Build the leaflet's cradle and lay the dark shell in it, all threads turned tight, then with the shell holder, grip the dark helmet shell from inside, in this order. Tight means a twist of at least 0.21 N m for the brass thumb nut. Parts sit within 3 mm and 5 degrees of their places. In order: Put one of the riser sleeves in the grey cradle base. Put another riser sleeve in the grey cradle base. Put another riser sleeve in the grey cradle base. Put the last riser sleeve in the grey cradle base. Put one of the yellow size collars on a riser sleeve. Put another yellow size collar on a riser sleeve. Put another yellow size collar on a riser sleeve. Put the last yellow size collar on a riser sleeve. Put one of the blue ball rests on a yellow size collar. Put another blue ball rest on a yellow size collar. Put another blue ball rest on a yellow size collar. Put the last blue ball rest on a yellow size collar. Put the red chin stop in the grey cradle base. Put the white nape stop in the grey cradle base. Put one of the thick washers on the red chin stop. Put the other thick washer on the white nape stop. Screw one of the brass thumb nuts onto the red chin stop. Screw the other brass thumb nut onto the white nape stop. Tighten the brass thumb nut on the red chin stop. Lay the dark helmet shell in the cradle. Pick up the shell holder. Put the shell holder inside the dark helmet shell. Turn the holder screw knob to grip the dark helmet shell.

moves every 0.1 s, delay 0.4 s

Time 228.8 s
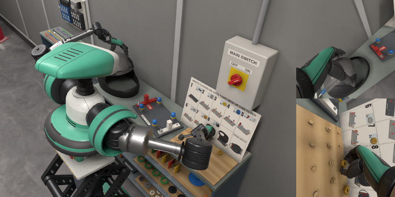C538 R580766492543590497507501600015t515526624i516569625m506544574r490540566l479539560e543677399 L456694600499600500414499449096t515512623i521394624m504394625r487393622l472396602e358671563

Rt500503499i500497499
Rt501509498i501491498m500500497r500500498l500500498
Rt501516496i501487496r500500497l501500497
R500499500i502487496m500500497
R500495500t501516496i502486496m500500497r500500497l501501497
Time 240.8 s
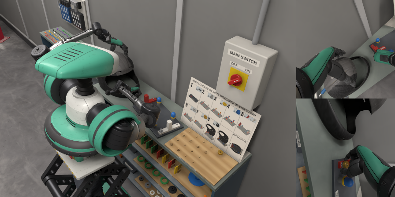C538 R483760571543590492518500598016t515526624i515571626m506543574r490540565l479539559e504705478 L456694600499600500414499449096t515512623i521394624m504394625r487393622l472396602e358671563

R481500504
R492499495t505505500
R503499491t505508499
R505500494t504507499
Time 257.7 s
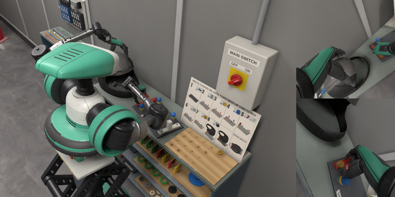C538 R487751571517598494531500595021t515521624i515572625m506544574r490540565l479539558e513701475 L456694600499600500414499449096t515512623i521394624m504394625r487393622l472396602e358671563

R544499460498497498500e533499457
R544500461499497498500e529498455
R544500461499497497500e526497453
R543500460499497497500e522495453
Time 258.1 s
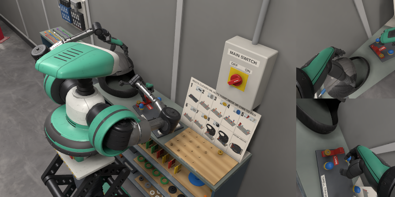C538 R502744557522597494526500597021t515521624i515572625m506544574r490540566l479539559e527700462 L456694600499600500414499449096t515512623i521394624m504394625r487393622l472396602e358671563

R543501460498497497500e518494452
R543500461498497497500e514492452
R543501461499497497500e511491451
R543500461499497497500
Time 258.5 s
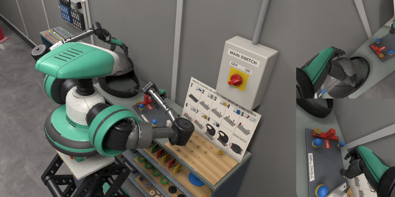C538 R520744541526596494522500598021t515521624i515572625m506544574r490540566l479539559e538699442 L456694600499600500414499449096t515512623i521394624m504394625r487393622l472396602e358671563

R543500461499497498500
R543499461499497498500
R543500461499497497500
R543500461499497497500
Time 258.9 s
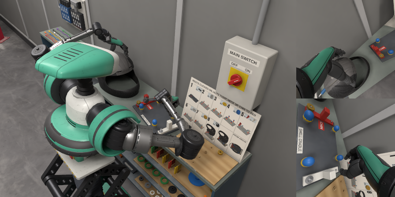C538 R538744525530595494517500598021t515521624i515572625m506544574r490540566l479539559e543695422 L456694600499600500414499449096t515512623i521394624m504394625r487393622l472396602e358671563

R543500461500497497500
R543500461500497497500e492485463
R543500461499497497500e492484468
R543499461499497498500
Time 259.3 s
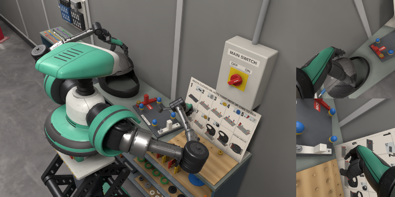C538 R556744509534594495513501599021t515521624i515572625m506544574r490540566l479539559e542691403 L456694600499600500414499449096t515512623i521394624m504394625r487393622l472396602e358671563

R543501461500497498500
R543504461500497497500
R541510462500497497500
R533520469500497497500
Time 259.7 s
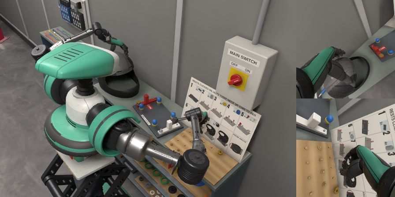C538 R577744491538592496508501600021t515521624i515572625m506544574r490540566l479539559e539685389 L456694600499600500414499449096t515512623i521394624m504394625r487393622l472396602e358671563

R524529478500498497500
R513531487499498498500
R506526494
R502515498500499499500
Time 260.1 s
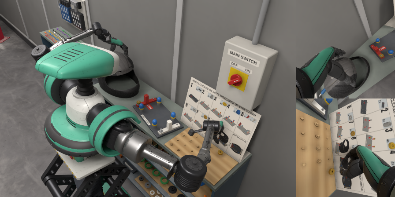C538 R591748478542591498504500600021t515521624i515572625m506544574r490540566l479539559e535683382 L456694600499600500414499449096t515512623i521394624m504394625r487393622l472396602e358671563

hold
hold
hold
hold
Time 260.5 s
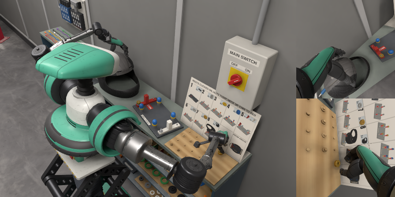C538 R595759474543590498502501600021t515521624i515572625m506544574r490540566l479539559e536686383 L456694600499600500414499449096t515512623i521394624m504394625r487393622l472396602e358671563

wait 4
R499506501
R499511501
R499513500
R500511500
R500509500
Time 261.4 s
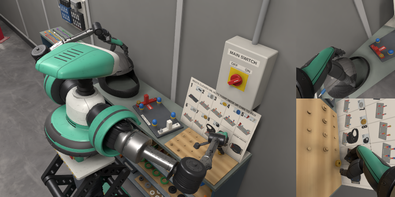C538 R595759475544590499502501600021t515521624i515572625m506544574r490540566l479539559e536686383 L456694600499600500414499449096t515512623i521394624m504394625r487393622l472396602e358671563

R500507500
hold
R500501500
hold
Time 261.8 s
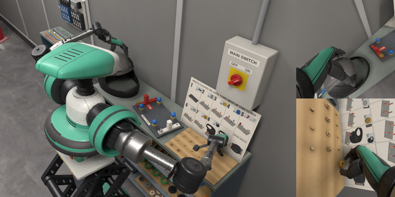C538 R595764475543590498502501600021t515521624i515572625m506544574r490540566l479539559e536688384 L456694600499600500414499449096t515512623i521394624m504394625r487393622l472396602e358671563

hold
Rt500505500i499496500
hold
Rt500505500i500495500
Rt500504500i500495500
Rt500504500i500495500
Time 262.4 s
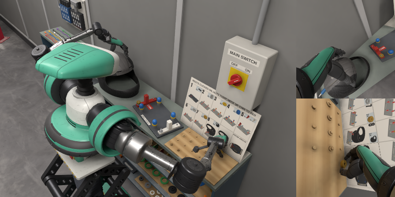C538 R595766475544590499502501600021t515521624i515572625m506544574r490540566l479539559e536688385 L456694600499600500414499449096t515512623i521394624m504394625r487393622l472396602e358671563

Rt500499500i500495500
Rt501503499i501496499
Rt501509498i501492498m500500498r500501498l500501498
Rt501515496i502488496m500500497r500500497l501500497
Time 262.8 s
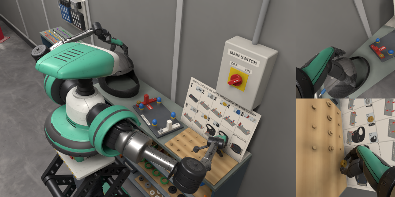C538 R595766475544590499502501600013t515527625i515567626m506544574r490540566l479539559e536688385 L456694600499600500414499449096t515512623i521394624m504394625r487393622l472396602e358671563

Rt501515496i502488496m500500497r500500497l501501497
R500497500t501515496i502487496m500500497r500500497l501501498
R500492500m500500497r500500497l500500498
R499485500500498500500m500500497r500500497l500500498
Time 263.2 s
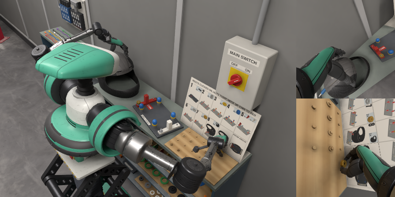C538 R595766475544590499502501600010t515529624i515564625m507544572r490540564l479539557e536688385 L456694600499600500414499449096t515512623i521394624m504394625r487393622l472396602e358671563

R498480501500494500500i502487496m500500497r500500497l500500498
R492475503500490500500
R482471507500486500500m500500497r500501497l500501498
R471473512500483500500
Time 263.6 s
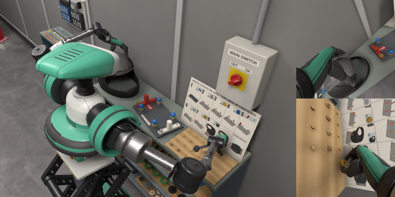C538 R594763475544590499501501600009t515529624i515564625m507544569r490540561l479540555e536687384 L456694600499600500414499449096t515512623i521394624m504394625r487393622l472396602e358671563

R462480518500481500500t501515496i502486496m500500497l500501498
R456490521500481500500r499501499e501496501
R454497522500480500500m500501498l500501499
R453499522500480501500t501514496r499501499
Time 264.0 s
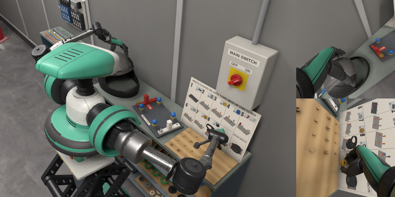C538 R588752478544590507482501598009t515529624i515564625m507544565r490541557l479541552e535684381 L456694600499600500414499449096t515512623i521394624m504394625r487393622l472396602e358671563

R453501521500480501500
R454500521500480501500
R454500522500480500500
R454499522500480500500
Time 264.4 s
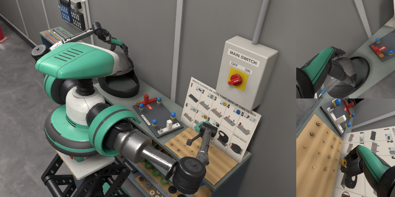C538 R569749487540590519455501589009t515530624i515564625m507545563r490542556l478542551e535684382 L456694600499600500414499449096t515512623i521394624m504394625r487393622l472396602e358671563

R453499522500480500500e508506518
R454500522500480501500e509506521
R454500522500480501500
R456501521500480500500
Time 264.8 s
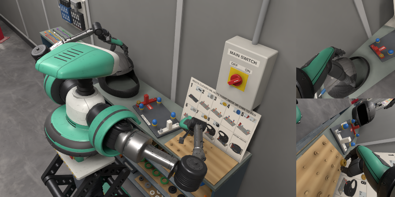C538 R549749496533590530431501573009t515530624i515564625m507545563r490542556l478542551e537686386 L456694600499600500414499449096t515512623i521394624m504394625r487393622l472396602e358671563

R458501521500482500500
R464504518500484500500
R473507513500487500500
R484507507500492501500
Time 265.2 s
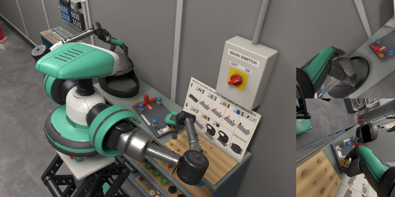C538 R530750505523590538413501550009t515530624i515564625m507545563r490542556l478542551e541690396 L456694600499600500414499449096t515512623i521394624m504394625r487393622l472396602e358671563

hold
hold
hold
R500500500
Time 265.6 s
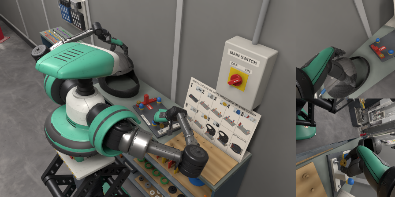C538 R518752511516590541406501533009t515530624i515564625m507545563r490542556l478542551e542694405 L456694600499600500414499449096t515512623i521394624m504394625r487393622l472396602e358671563

hold
hold
hold
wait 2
R501504500
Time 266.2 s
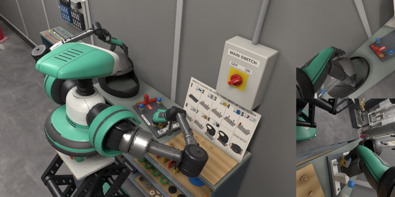C538 R518752511515590541406501533009t515530624i515564625m507545563r490542556l478542551e542694405 L456694600499600500414499449096t515512623i521394624m504394625r487393622l472396602e358671563

R502508501
R502508501
R501505501
R500503500
R499503499
R500503499
R500503500
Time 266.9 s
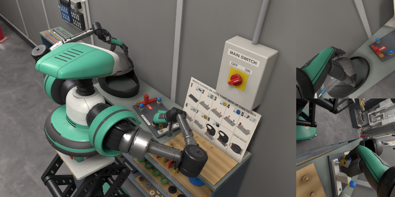C538 R518755512515590541406500533009t515530624i515564625m507545563r490542556l478542551e542695405 L456694600499600500414499449096t515512623i521394624m504394625r487393622l472396602e358671563

R500502500
Rt499509498i502489497r500501500
hold
hold
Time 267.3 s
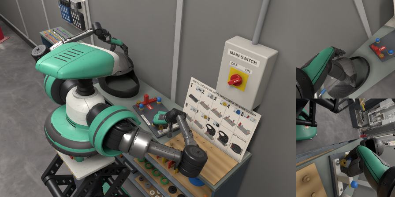C538 R518756512515590541406501533009t515530624i515564625m507545563r490542556l478542551e542696405 L456694600499600500414499449096t515512623i521394624m504394625r487393622l472396602e358671563

R500502500t500506498i501493498
R500504500m500500501
R500505500t501506498r500500501l500499501
R500504500e500498501
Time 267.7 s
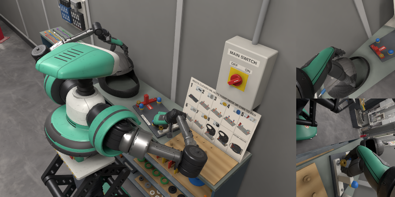C538 R518757512515590541406500533010t514529624i515564625m507545563r490543556l478542551e542696406 L456694600499600500414499449096t515512623i521394624m504394625r487393622l472396602e358671563

hold
Rt501507499l501500500
R500500499t501508498i501491497
Ri501491498r500501499
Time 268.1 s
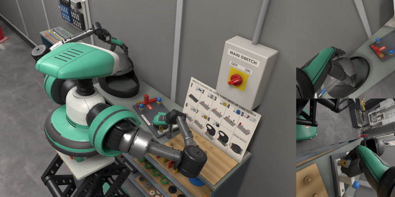C538 R518759512515590541406500533010t514529624i515564625m507545564r490542557l478541551e541696406 L456694600499600500414499449096t515512623i521394624m504394625r487393622l472396602e358671563

Rt501506499i501493499r500500499
Rt500502500i500498500
Rt500499500i500501500r500500501
Rt500498500
Ri500501500
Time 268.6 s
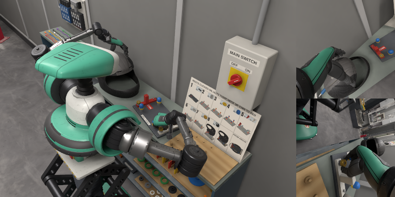C538 R518759512515590541406500533011t514529624i515565626m507545564r490543557l478541552e541696406 L456694600499600500414499449096t515512623i521394624m504394625r487393622l472396602e358671563

hold
R500499498
R501500492
R502500488i501500499
R506500500i501498499
R508499516i501496499
R499499520
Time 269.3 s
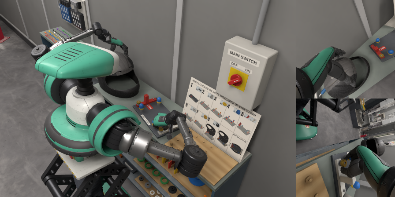C538 R518759511515590541406500533014t514527624i514569626m507545564r490543558l478541552e541696405 L456694600499600500414499449096t515512623i521394624m504394625r487393622l472396602e358671563

R489500512i500494499
R483500494t501499500i500498500m500499503r500499501l500499502
R488499481i500501500m500499505r500498503l500499503
R500499478m500500502r500498504
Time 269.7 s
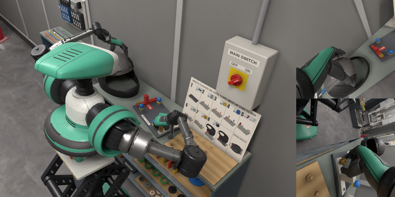C538 R519759514515590541406500533014t514527624i516568625m507545564r490543558l478541552e542697408 L456694600499600500414499449096t515512623i521394624m504394625r487393622l472396602e358671563

R511499487t505506499m500500502
R515500505t503505499m500500502r500500502l500500502
R511501520t501501500r500500502e504501520
R501500522i499497500m500500503r500500502
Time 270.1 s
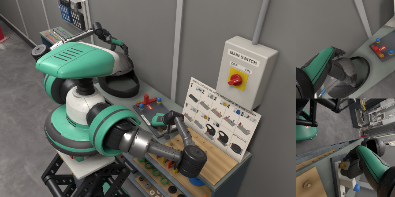C538 R516759509515590541406501533018t513522625i516567625m507544567r490541560l478540554e541696403 L456694600499600500414499449096t515512623i521394624m504394625r487393622l472396602e358671563

R488500512l501500501
R483500493m499500502r500500502l501500501
R488499479m499500502l500500502
R500500478t502503500
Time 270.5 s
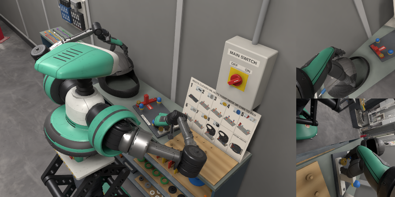C538 R519759514515590541406500533015t515526624i515568625m507544570r490541563l478540556e542696408 L456694600499600500414499449096t515512623i521394624m504394625r487393622l472396602e358671563

R511500488t504507499m500500502
R516500506l501499501
R512500520t500501500r500500501
R500499521
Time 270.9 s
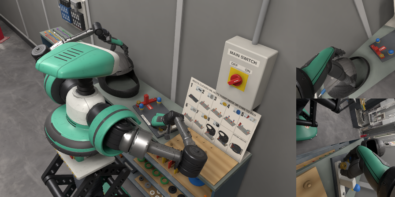C538 R516759509515590541406501533018t514522625i515568625m506544572r490541565l478540558e541696403 L456694600499600500414499449096t515512623i521394624m504394625r487393622l472396602e358671563

R488499512i501496499
R483500493i500499500m500500501
R488499480
R500500478e499492481
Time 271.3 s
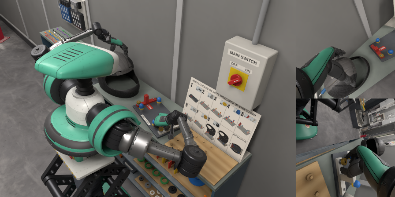C538 R519759514515590541406500533014t515526624i515569625m506544573r490541566l479539559e542697408 L456694600499600500414499449096t515512623i521394624m504394625r487393622l472396602e358671563

R511500487t505506499
R516500506t503505499
R512500520t501501500
R500500521
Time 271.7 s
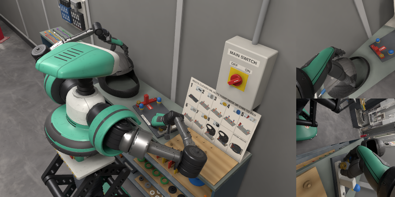C538 R516759509515590541406501533018t513522625i515568626m506543574r490541566l479539559e541696404 L456694600499600500414499449096t515512623i521394624m504394625r487393622l472396602e358671563

R488500511t499499500i500496499
R483499493l500500501
R488499480
R500500478t502503500
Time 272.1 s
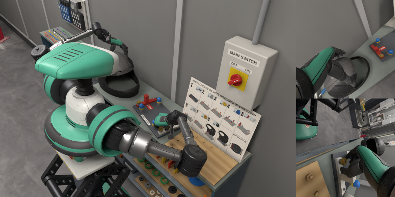C538 R520760514515590541406500533015t516526624i515569626m506544574r490541566l479539559e542696408 L456694600499600500414499449096t515512623i521394624m504394625r487393622l472396602e358671563

R511500487
R516500506t503505499
R511500520t501501500
R500499521e504501520
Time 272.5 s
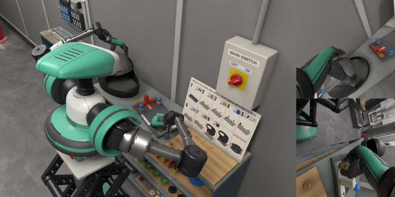C538 R516760509515590541406501533018t513522625i515567625m506544574r490541566l479539560e541696404 L456694600499600500414499449096t515512623i521394624m504394625r487393622l472396602e358671563

R489499512
R484500493i500499500
R488499480
R500500478
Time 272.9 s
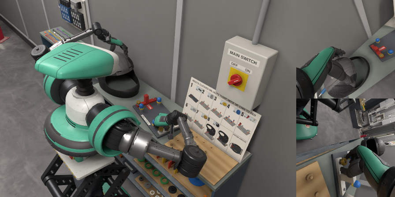C538 R519759514515590541406500533015t515526624i515568625m506544574r490541566l479539560e542696408 L456694600499600500414499449096t515512623i521394624m504394625r487393622l472396602e358671563

R511500487t503506499
R515500506t502505499
R511500520t500501500
R501500521
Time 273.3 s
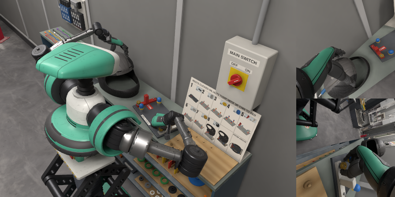C538 R516759509515590541406501533018t514522625i515568625m506544574r490541566l479539560e541695404 L456694600499600500414499449096t515512623i521394624m504394625r487393622l472396602e358671563

R489500512
R483500494
R487499480e499493483
R500500478
